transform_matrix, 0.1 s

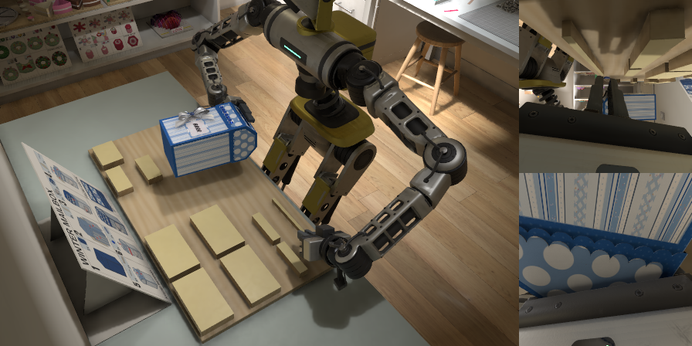R 296 32 140, 19 98 1, 38 -7 -92, 105. L 325 365 69, -9 -84 -54, 95 -23 20, 9. Base. Camera 854 924 1018, -41 -59 -70, -83 56 2
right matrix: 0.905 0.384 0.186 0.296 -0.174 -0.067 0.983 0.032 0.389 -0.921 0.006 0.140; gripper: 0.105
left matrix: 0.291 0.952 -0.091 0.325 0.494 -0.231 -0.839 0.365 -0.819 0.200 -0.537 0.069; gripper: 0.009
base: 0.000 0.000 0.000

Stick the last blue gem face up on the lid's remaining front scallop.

right matrix: 0.905 0.383 0.186 0.295 -0.174 -0.067 0.982 0.032 0.389 -0.921 0.007 0.140; gripper: 0.070
left matrix: 0.597 0.798 -0.080 0.319 0.368 -0.361 -0.857 0.373 -0.713 0.482 -0.509 0.078; gripper: 0.008
